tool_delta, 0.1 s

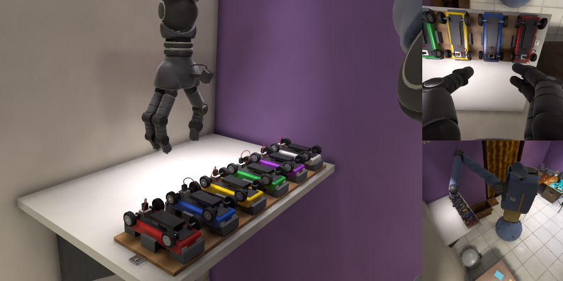R -65 242 765, 1 100 -2, -63 -1 -77, 79, tips 0 -52 176, 15 50 178, -15 50 178. Base. Camera 1231, 1 31 95, 100 -3 0

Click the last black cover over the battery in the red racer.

R477465484501500500501t500500500i500501500m500500500 B500500500
